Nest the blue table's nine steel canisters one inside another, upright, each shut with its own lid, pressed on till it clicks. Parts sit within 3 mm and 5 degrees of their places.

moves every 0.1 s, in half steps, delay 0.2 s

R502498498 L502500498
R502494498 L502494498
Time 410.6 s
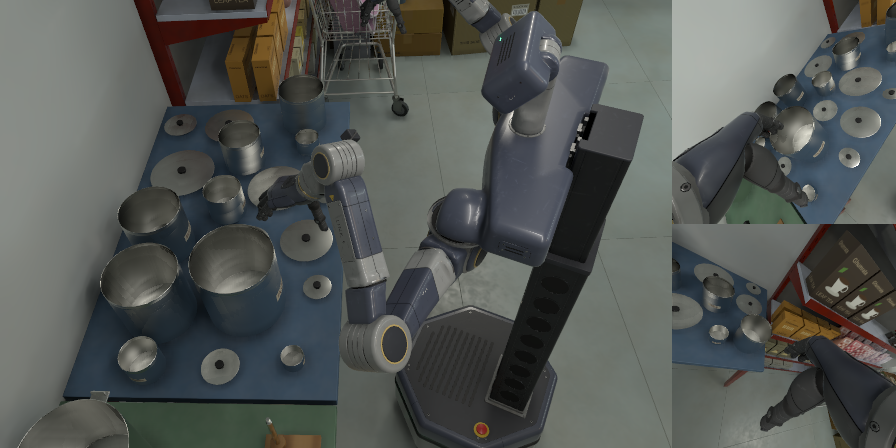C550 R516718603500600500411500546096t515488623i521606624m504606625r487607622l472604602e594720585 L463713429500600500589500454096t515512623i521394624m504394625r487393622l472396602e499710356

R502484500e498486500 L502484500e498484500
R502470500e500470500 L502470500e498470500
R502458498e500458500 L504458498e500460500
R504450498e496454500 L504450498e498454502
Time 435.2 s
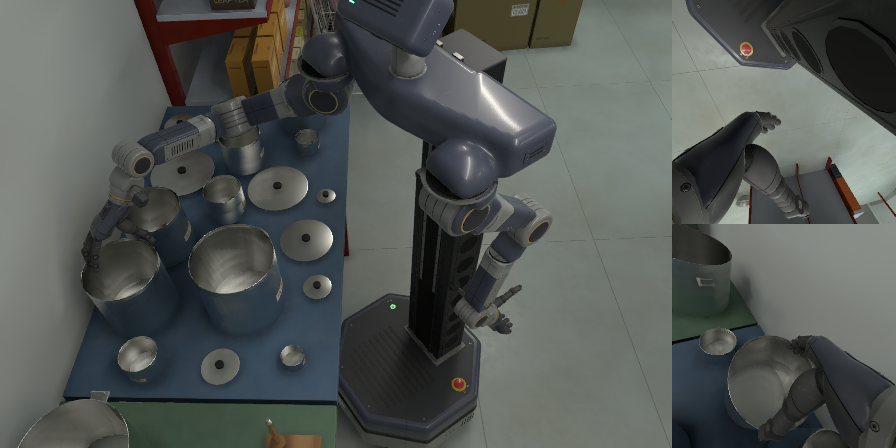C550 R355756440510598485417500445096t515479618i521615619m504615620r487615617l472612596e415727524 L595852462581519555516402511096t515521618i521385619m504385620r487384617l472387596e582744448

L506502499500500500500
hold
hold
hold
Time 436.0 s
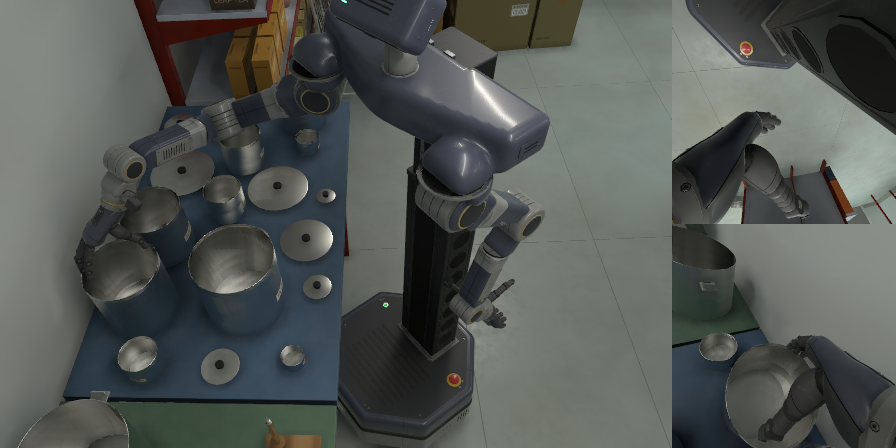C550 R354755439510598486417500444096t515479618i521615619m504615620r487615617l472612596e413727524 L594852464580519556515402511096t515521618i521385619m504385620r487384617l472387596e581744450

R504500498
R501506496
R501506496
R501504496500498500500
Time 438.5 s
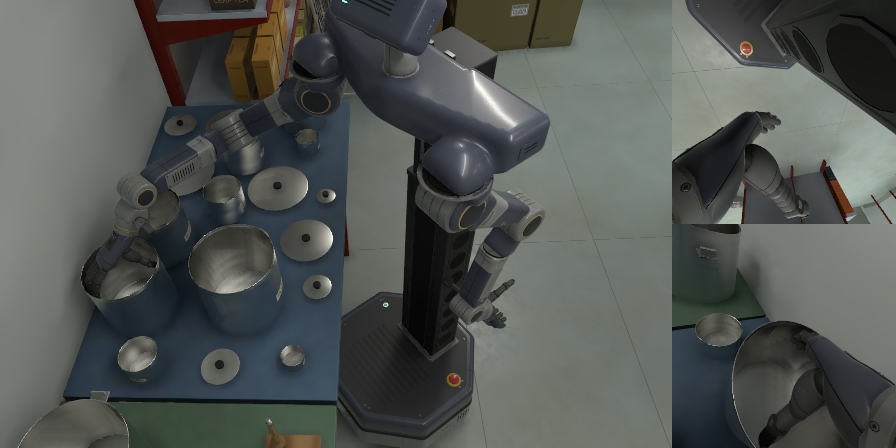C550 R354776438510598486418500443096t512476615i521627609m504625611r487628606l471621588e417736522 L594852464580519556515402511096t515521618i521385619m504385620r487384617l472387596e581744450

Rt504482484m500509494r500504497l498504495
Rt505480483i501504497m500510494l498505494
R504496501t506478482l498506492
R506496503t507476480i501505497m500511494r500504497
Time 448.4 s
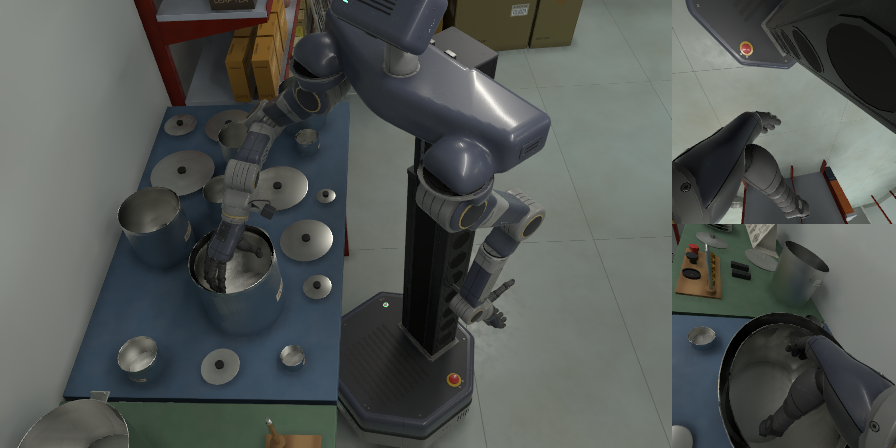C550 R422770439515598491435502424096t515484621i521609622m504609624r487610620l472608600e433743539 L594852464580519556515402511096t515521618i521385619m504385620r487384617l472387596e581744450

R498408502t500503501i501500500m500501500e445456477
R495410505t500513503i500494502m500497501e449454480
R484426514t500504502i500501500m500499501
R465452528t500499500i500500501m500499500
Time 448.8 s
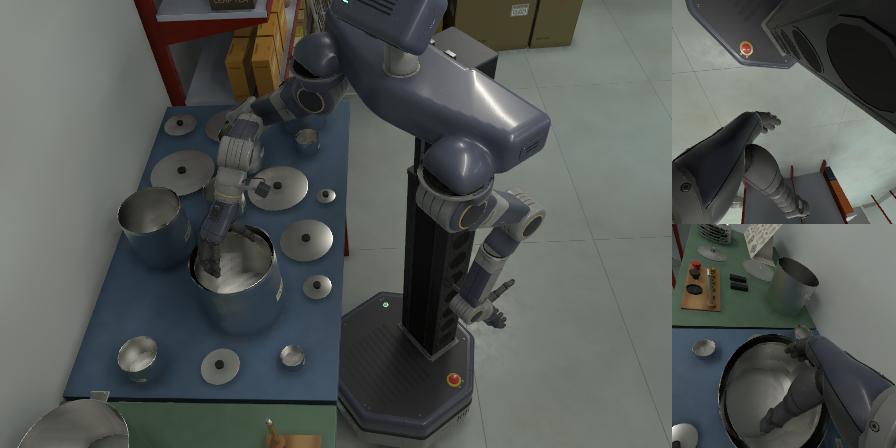C550 R421749440515598491435502424096t515491624i521604624m504606625r487607621l472605602e422735535 L594852464580519556515402511096t515521618i521385619m504385620r487384617l472387596e581744450

R447478543498500498500t500495499m500501500
R432502553
R424518558
R425524560e542508545
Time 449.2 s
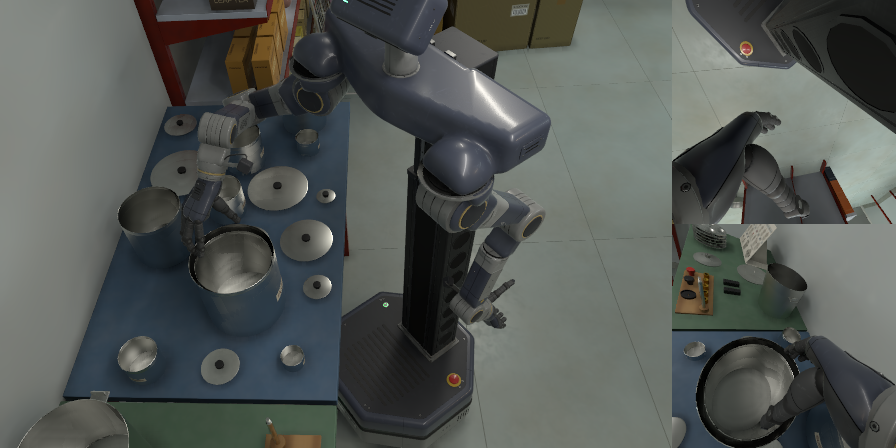C550 R410745448515598490435502424096t515488623i521604625m504606625r487607621l472605602e425733542 L594852464580519556515402511096t515521618i521385619m504385620r487384617l472387596e581744450

R425524560498500500500e537506538
R424524558e532506528
R424524558e523504519
R424524558498502500500e516500514
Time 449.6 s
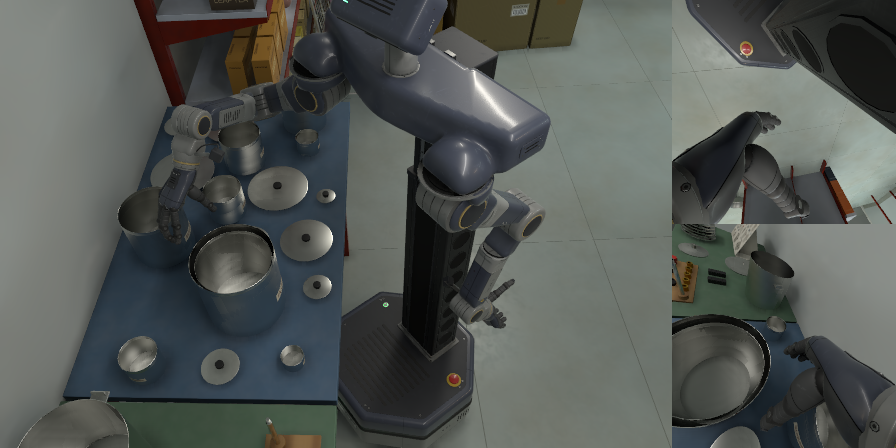C550 R393751462516598489436501423096t515488623i521604625m504606625r487607621l472605602e434735550 L594852464580519556515402511096t515521618i521385619m504385620r487384617l472387596e581744450

R424524558e509498511
R425524560e501494506
R424524558e494492501
R424524558498500500500e488490497
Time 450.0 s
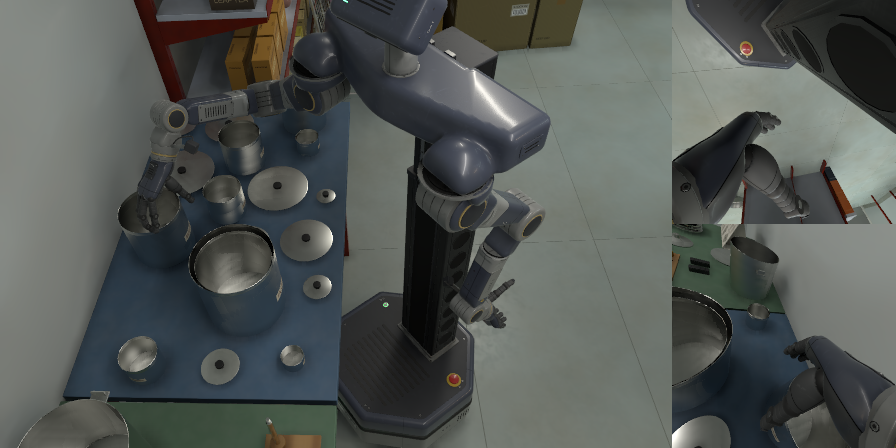C550 R374757477516598487435501424096t515488623i521604625m504606625r487607621l472605602e436734552 L594852464580519556515402511096t515521618i521385619m504385620r487384617l472387596e581744450

R434522550e486490498
R450514538
R471508524
R489502509
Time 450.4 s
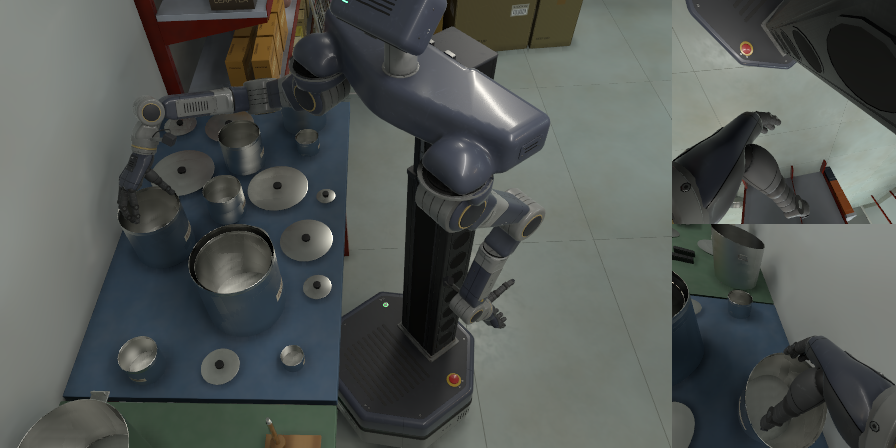C550 R360762488516598486435500424096t515488623i521604625m504606625r487607621l472605602e433732551 L594852464580519556515402511096t515521618i521385619m504385620r487384617l472387596e581744450

hold
hold
hold
hold
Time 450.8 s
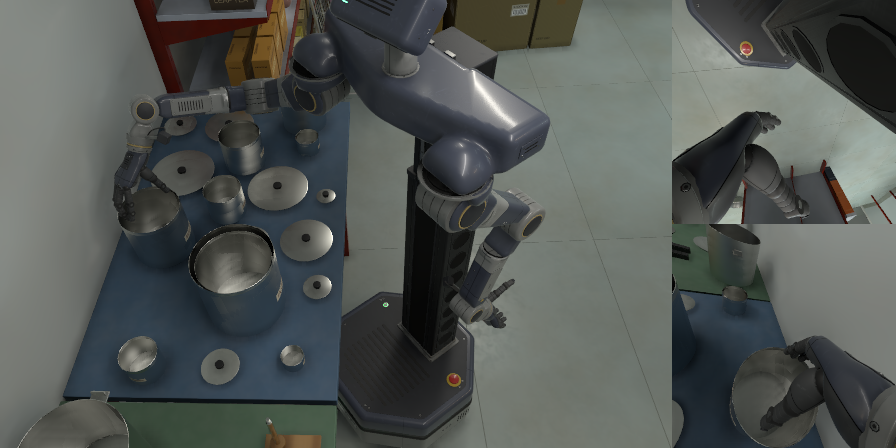C550 R359762488516598487435500424096t515488623i521604625m504606625r487607621l472605602e432732551 L594852464580519556515402511096t515521618i521385619m504385620r487384617l472387596e581744450

R504518500
R506540499
R504554498
R502560498
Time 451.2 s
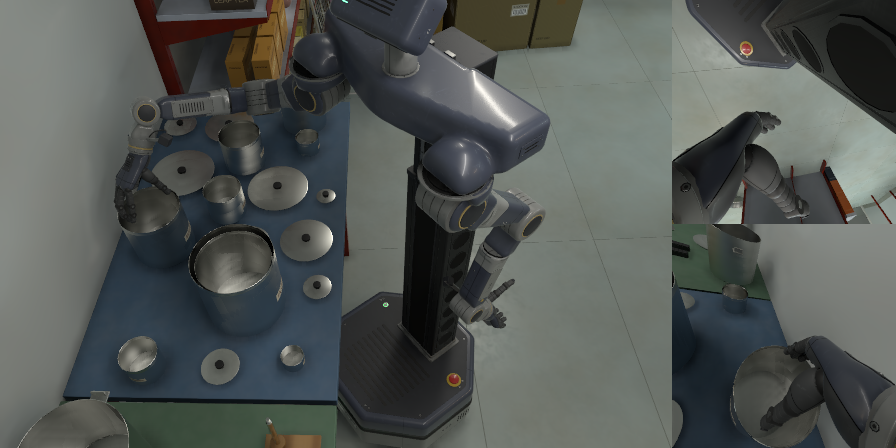C550 R360768488516598487435500424096t515488623i521604625m504606625r487607621l472605602e433734551 L594852464580519556515402511096t515521618i521385619m504385620r487384617l472387596e581744450

R502554498e511516493
R504542500
R502528500
R502518498
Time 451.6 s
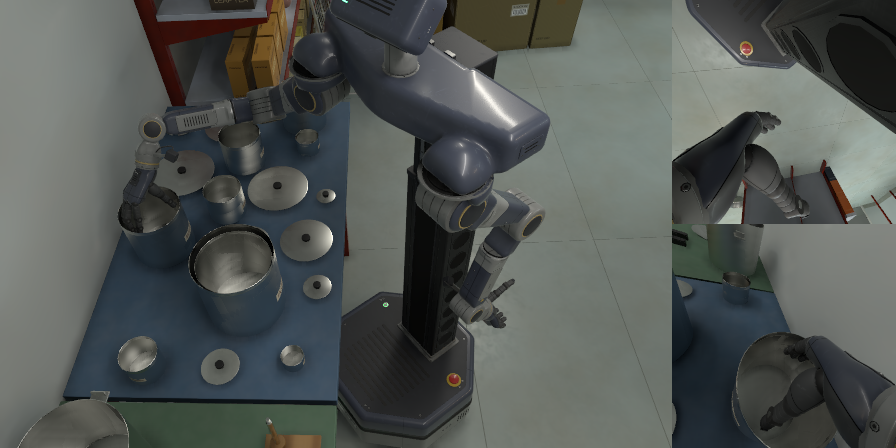C550 R360778488516598487435500424096t515488623i521604625m504606625r487607621l472605602e436738549 L594852464580519556515402511096t515521618i521385619m504385620r487384617l472387596e581744450

R502508500
hold
hold
hold
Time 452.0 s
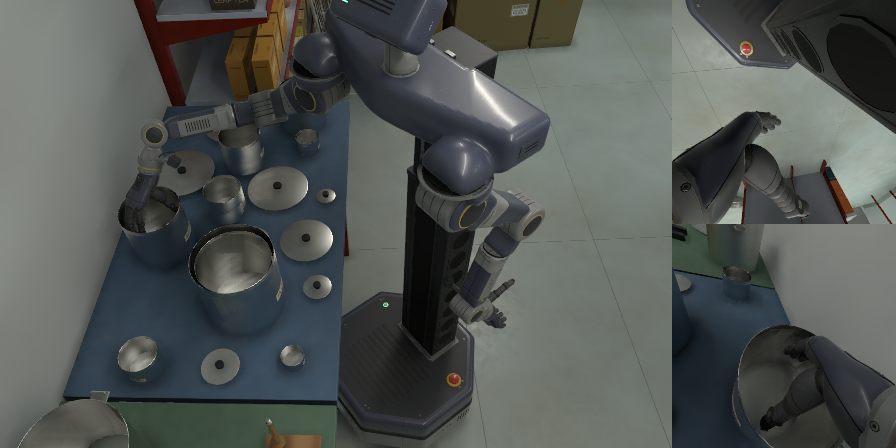C550 R360781488516598487435500424096t515488623i521604625m504606625r487607621l472605602e436739548 L594852464580519556515402511096t515521618i521385619m504385620r487384617l472387596e581744450

hold
hold
R502496498
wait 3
R504498501t500492495i500509495m500508495r500508496l501505497
R506498503t500486493i500516491m500513492r500516490l500515488
R506500503t501479486i500524483m500521485r500519487l498518484
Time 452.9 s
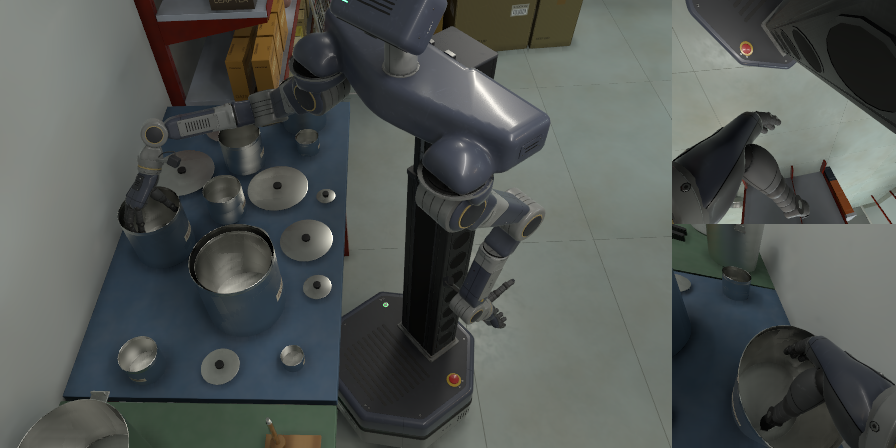C550 R360781488516598487435500424096t515488623i521604625m504606625r487607621l472605602e437739548 L594852464580519556515402511096t515521618i521385619m504385620r487384617l472387596e581744450

R506500503t500481486i500520485m500515489
R506498503t498478483m500514490r500509493l497511489
R504498503t503472479i500510491m500514491r500508494l497509490
Rt505468476i501510492m500516490r500508493l497509489
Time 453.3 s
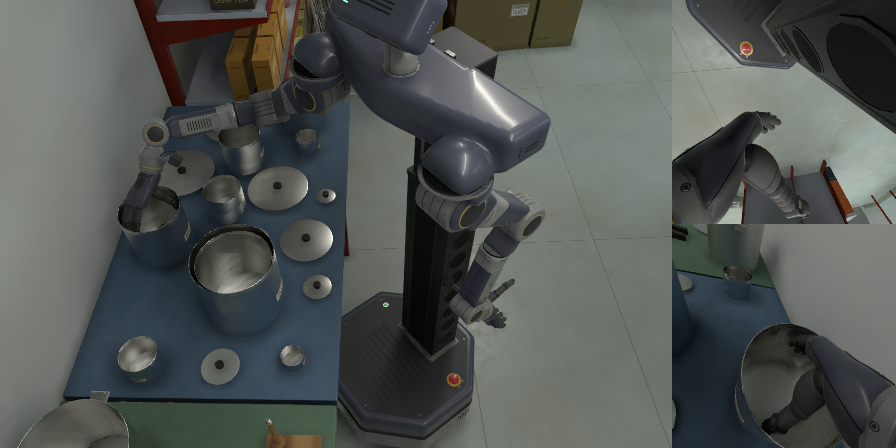C550 R361781489516598487435501424096t511488621i520622612m504618615r488623610l472617592e437740548 L594852464580519556515402511096t515521618i521385619m504385620r487384617l472387596e581744450

Rt508464472i501512491m500519488r500510492l497509489
R502492500502500500500t508460468i501512491m500520487r500511491l496510487
R502490498504500498500t509456464i502512491m501521486r499511491l496511486
R502486498507500495500t509453459i502512490m501522485r499511491l496511486
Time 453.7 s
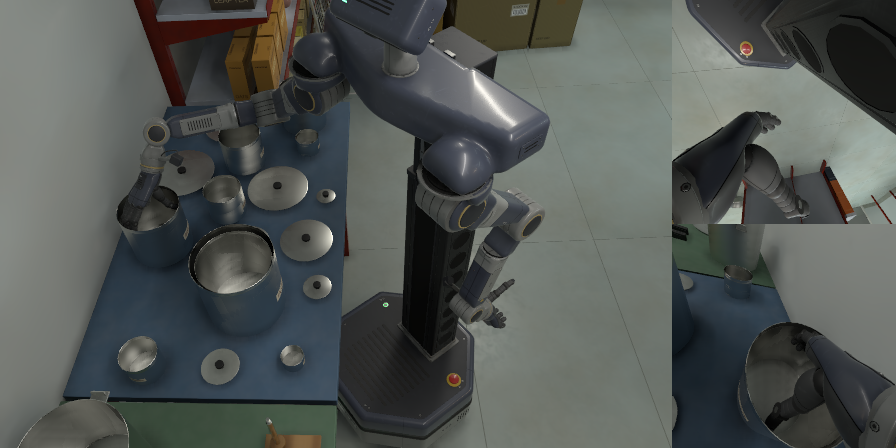C550 R361781490517598487435501424096t510491621i520625609m503622612r488627607l471620589e438739549 L594852464580519556515402511096t515521618i521385619m504385620r487384617l472387596e581744450

R502484498509500493500t510452459i503513491m501522485r499511491l496510486
R502482498t513451459i503513491m502522485l496510485
R502482498502500500500t517450459i504513491m502522484
Rt519449459i505513491m502522484
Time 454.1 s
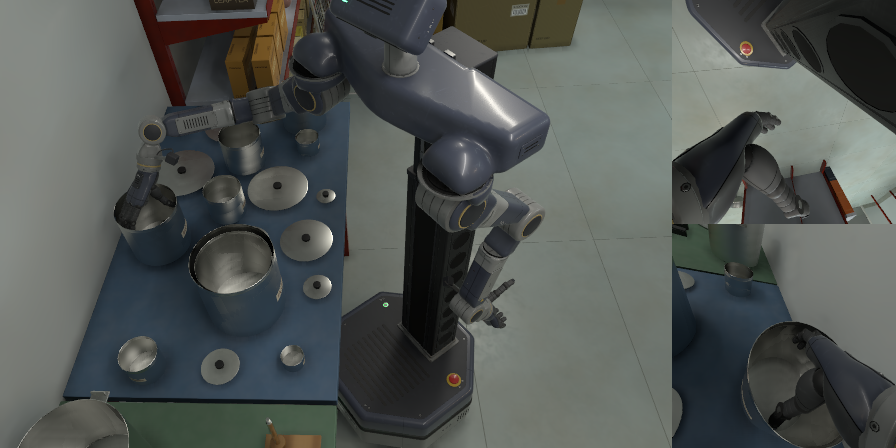C550 R361779490521597492435508424096t505494621i519627608m503625610r488630604l470623586e434736549 L594852464580519556515402511096t515521618i521385619m504385620r487384617l472387596e581744450

Rt518449458i505513491m503523484l496509486
R502496500m503523483
Rt515448457i505512491l496510485
Ri506511490m503522482l495510483
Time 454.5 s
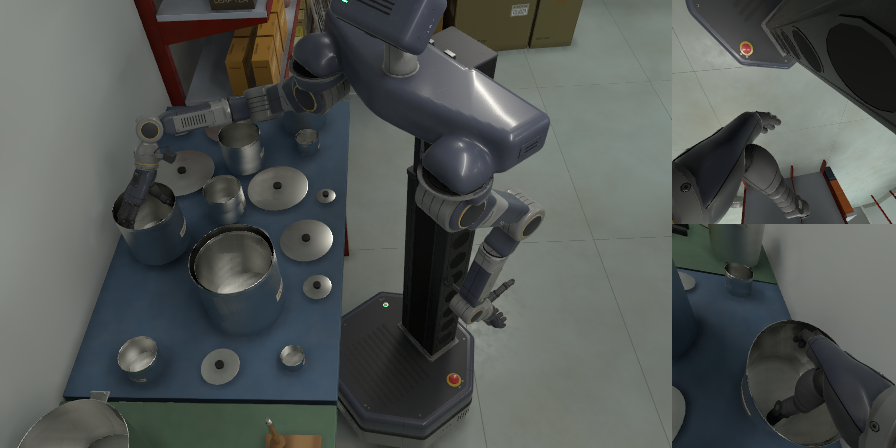C550 R361777490521597492435508424096t510496622i520629608m503628610r488631603l470623586e434736549 L594852464580519556515402511096t515521618i521385619m504385620r487384617l472387596e581744450

R504494498r498507494l495511483
R507484495500498500500m503523482r498507495l495511483
R513472492500496500500m502523481r497507495
R519460488500494500500i505511491l495511481
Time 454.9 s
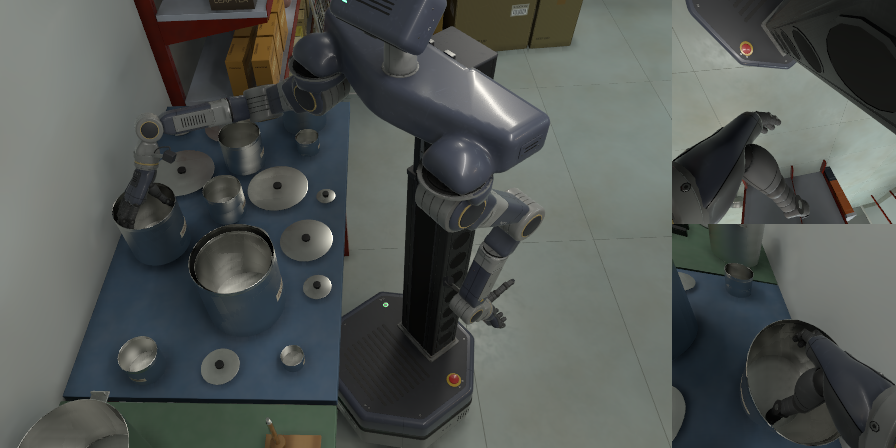C550 R362776489521597492436508424096t511496623i521630607m505628610r489632603l470623585e434735549 L594852464580519556515402511096t515521618i521385619m504385620r487384617l472387596e581744450

R524450485500492502500i505511491r496506496l495510482e494480513
R528438480500490502500l495510483
R534426478500490500500m502522481r495505497
R539412473500488500500
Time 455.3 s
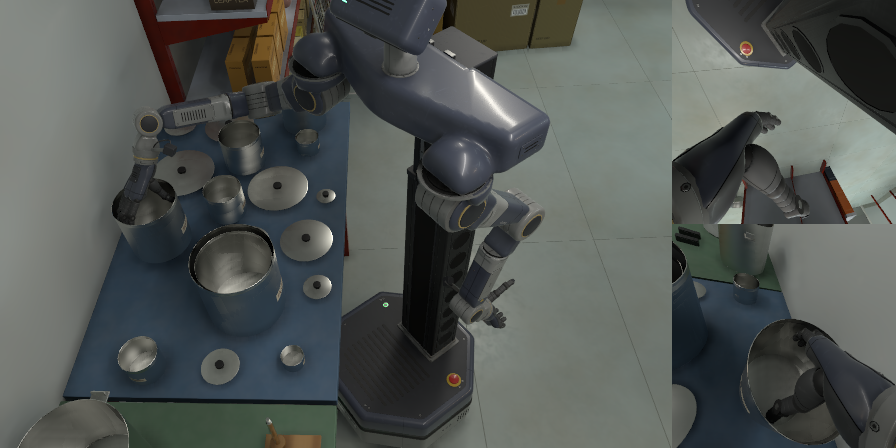C550 R366766486521598494441508420096t511497623i521630606m504629609r489633603l470623586e432732551 L594852464580519556515402511096t515521618i521385619m504385620r487384617l472387596e581744450

R542404469500486500500i505510492l495510482
R544402466500484500500r495504497e472454503
R546404466500484500500m501523480r494504497l494511481e470450502
R550412466500482500500e471458495
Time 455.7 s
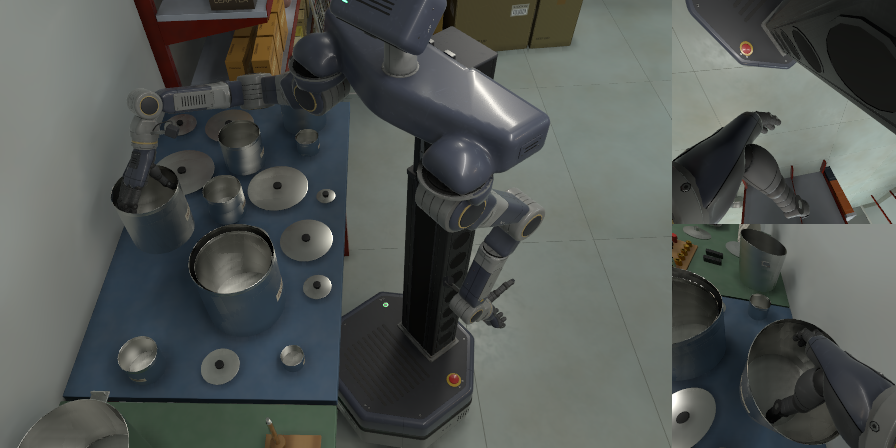C550 R373748481521598496448508415096t511497623i521630606m504629609r489633603l470623586e427724552 L594852464580519556515402511096t515521618i521385619m504385620r487384617l472387596e581744450

R556424461500480498500t514446456r495503498l494511480e472464489
R561438456500480498500i505510493r495503498e474470485
R565450452498478500500r496503498e475478481
R570466449498474500500t514446456i505509493l494510481e477484477
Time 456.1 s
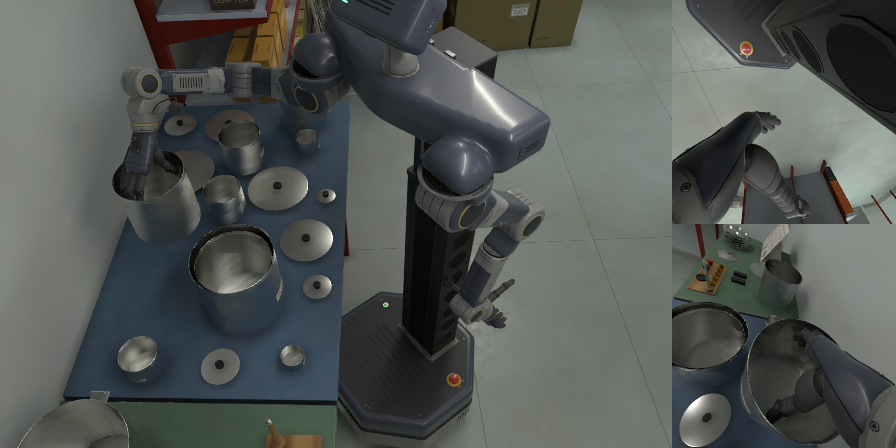C550 R385730473522597499461508408096t511497623i521631606m504630609r487632604l470624585e421716550 L594852464580519556515402511096t515521618i521385619m504385620r487384617l472387596e581744450

R578478446500472500500r498502498e476490473
R583494441500472500500e478498468
R585506439500472500500i506509493l494511480e477504461
R580510444500472500500r499502498e479506460
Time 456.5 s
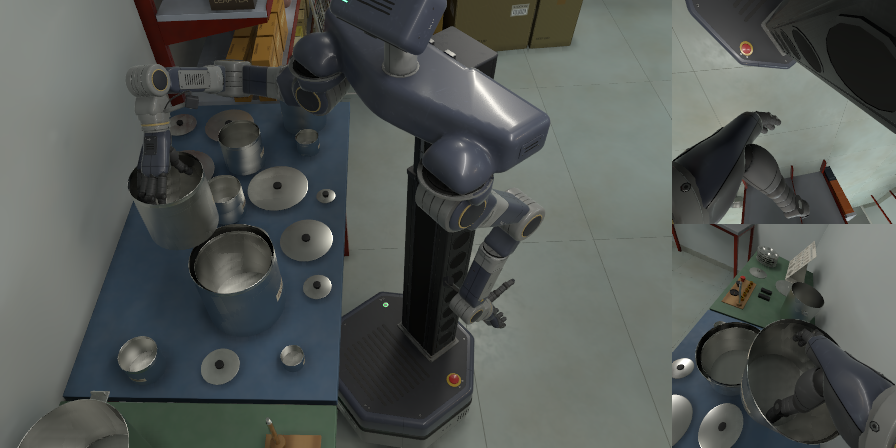C550 R400724461522598504480508402096t511497623i521631607m504630609r485632604l470624585e416713544 L594852464580519556515402511096t515521618i521385619m504385620r487384617l472387596e581744450

R569510451498476500500r500502498e483508462
R556510461498480498500l493511479e486504467
R546508468500484500500i506508493r501502499
R536504478500488500500t514446456
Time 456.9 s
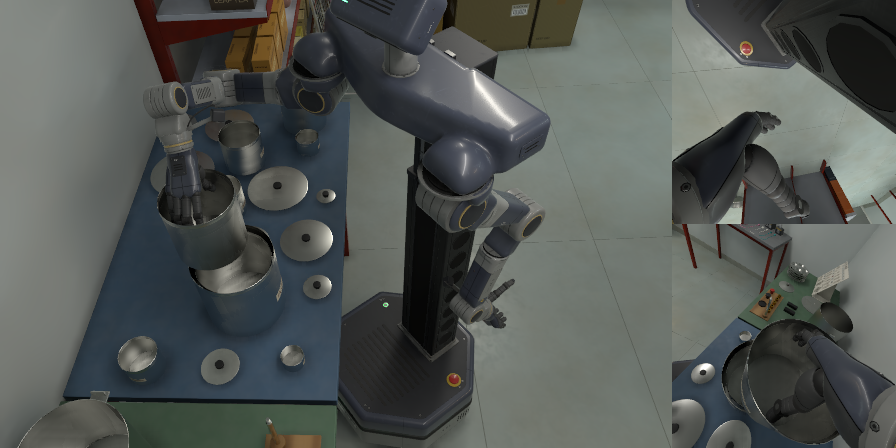C550 R418727448521597508502508400096t510497623i521631607m504630609r485632604l470624585e412714536 L594852464580519556515402511096t515521618i521385619m504385620r487384617l472387596e581744450

R524502485498492500500t517446456l493511478
R513500492r501501499
Rt514446457m500522480
R502496500t514446456r501501499l493512477
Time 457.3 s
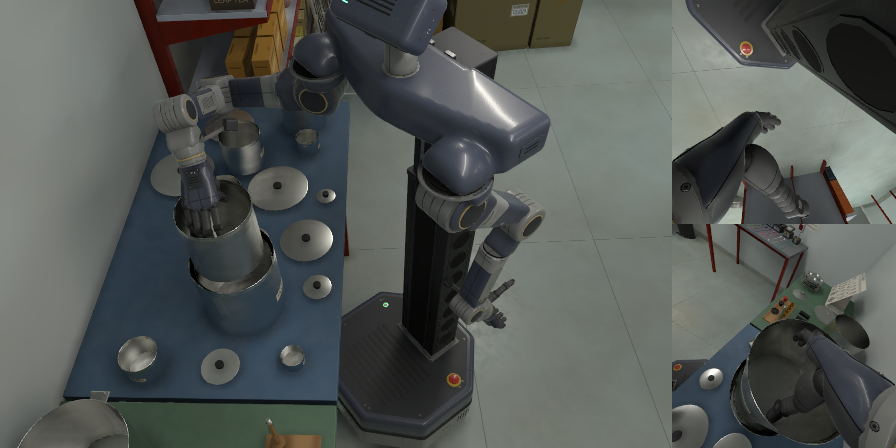C550 R423728444520597509508508401096t511497623i521631606m504630609r486632604l470623585e410715532 L594852464580519556515402511096t515521618i521385619m504385620r487384617l472387596e581744450

hold
R502498500i506507494m500523480r501500500l492512477
R500502502
R499506504i506507495l492512476
R498512502r500499501
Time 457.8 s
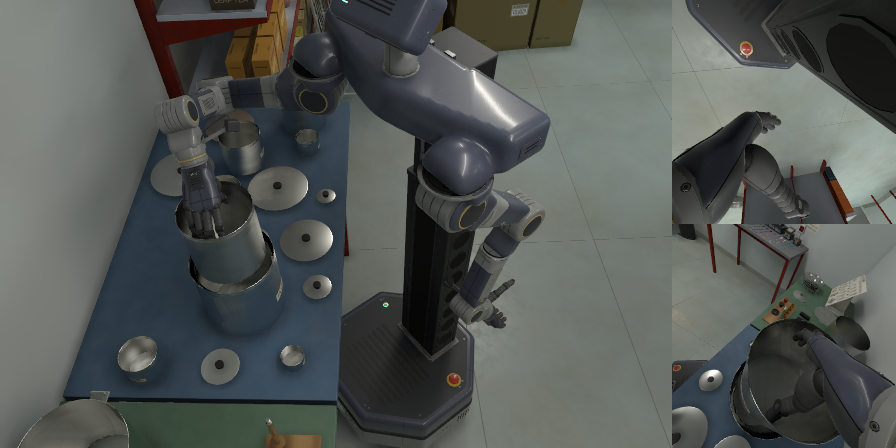C550 R423729444520597509508508401096t511497623i522630606m504630609r488632603l470623585e410715532 L594852464580519556515402511096t515521618i521385619m504385620r487384617l472387596e581744450

R500522500i505507495
R502538500502500500500l492512475
R502554500
R502568500e524538515
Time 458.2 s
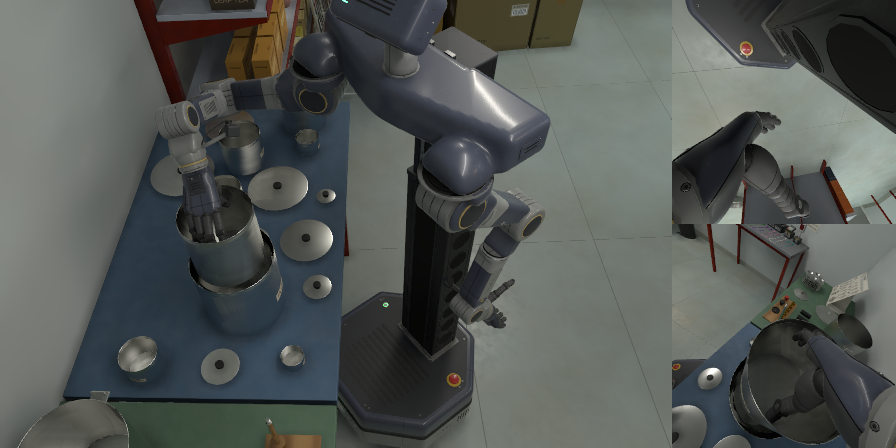C550 R422736444521597510508509401096t511497623i522630606m504630609r488631604l470623585e412719533 L594852464580519556515402511096t515521618i521385619m504385620r487384617l472387596e581744450

R502578502e528542519
R502580502t514446456i505506495l491512475e532544514
R502580500m499523479l491512474e534544512
R502580500i504506496m499523480e534542512
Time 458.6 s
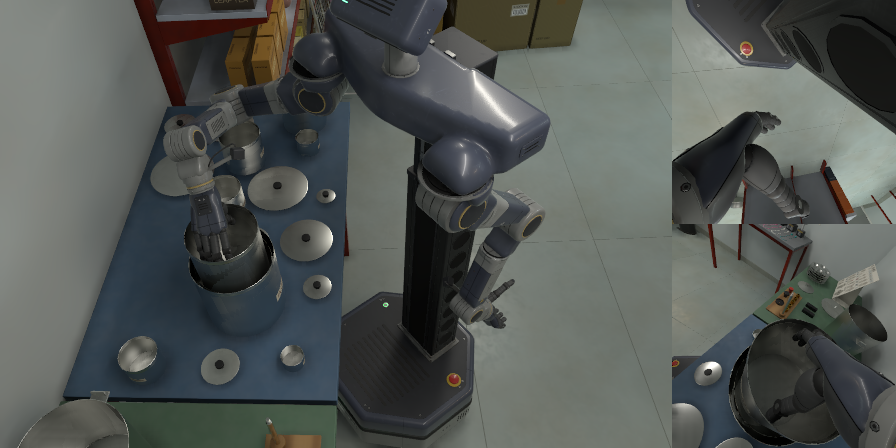C550 R422752445521597510508509401096t511497623i522630606m504630609r488631604l470623585e418728536 L594852464580519556515402511096t515521618i521385619m504385620r487384617l472387596e581744450

R502578500i504506496e533538510
R502568500e529530507
R502556500l491513474e523524505
R502544500
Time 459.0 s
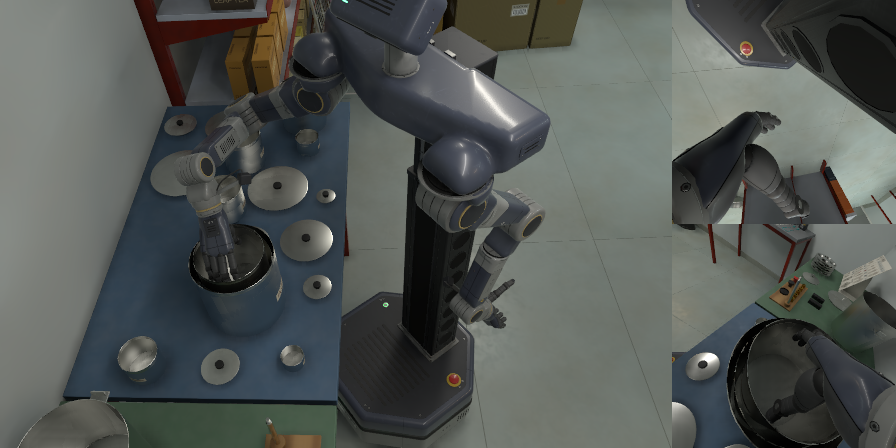C550 R422771444521597510508509401096t511497623i522630607m504630609r488631604l470623585e425737537 L594852464580519556515402511096t515521618i521385619m504385620r487384617l472387596e581744450

R502532500
R502522500i503506496m499524480
R500514500l491513474
R502508500t514446456i503505496
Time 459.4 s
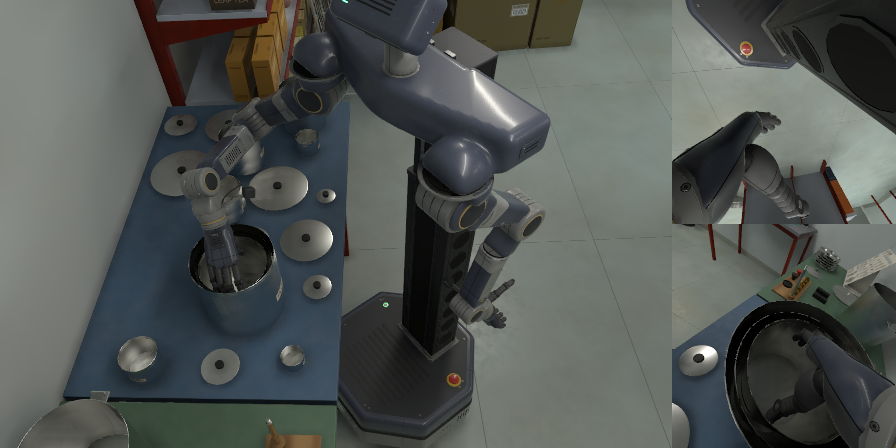C550 R422778444521597510508509401096t511497623i522630607m504630609r488631604l470624584e429740537 L594852464580519556515402511096t515521618i521385619m504385620r487384617l472387596e581744450

R502504500l491512475
Rt514446457l491512476
Rl492511478
hold
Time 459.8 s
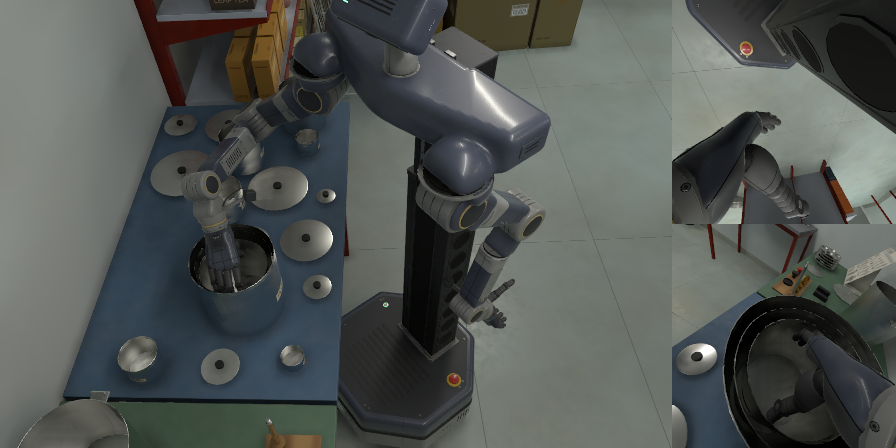C550 R422779444520597510508509401096t510497623i522630607m504631609r488631604l470624585e429741537 L594852464580519556515402511096t515521618i521385619m504385620r487384617l472387596e581744450

Rm499522480l492511478
Rt510458478i501497503m500506497r500495505l498504495
R501502496t506474492i500488510m500491508r500488510l502494507
R501504494t505481494i499488510m500489509r500487510l502492508
R503506496t504492498i499487510m499489509r500487509l501491509
R501502494t502501501i499486509m499488508r500487508l500489509
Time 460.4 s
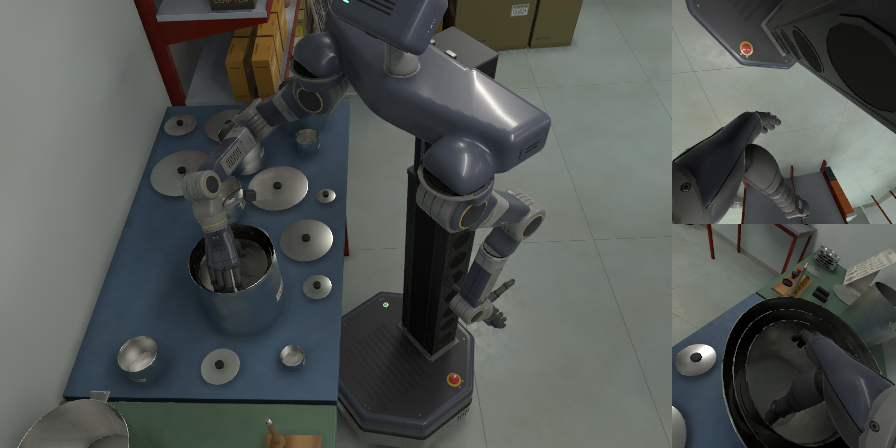C550 R422779443520598509508508401096t512492624i522624613m505623615r488624611l471619590e429741537 L594852464580519556515402511096t515521618i521385619m504385620r487384617l472387596e581744450

R501498494i500486508m500488506r500488506l500489508
R501498494t500503501i500494502m500498500r500494504l500493505
R501500492t500517504i500492502m500497500r500496502l500496502
R501500492t500501500i500497501m500496501l500498501
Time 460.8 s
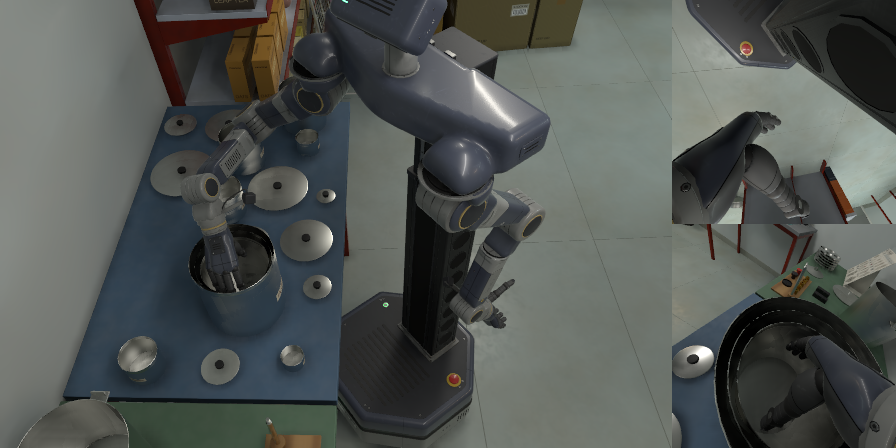C550 R422780442520597510508508401096t515490624i521606624m504608624r488607621l472605602e428741535 L594852464580519556515402511096t515521618i521385619m504385620r487384617l472387596e581744450

R501498494i500499501m500497502r500496500l500498501
R501498494i500499501m500498502l500500501
R501500494t500503501i500496502m500497501l500499501
R501500494t500499500i500498501
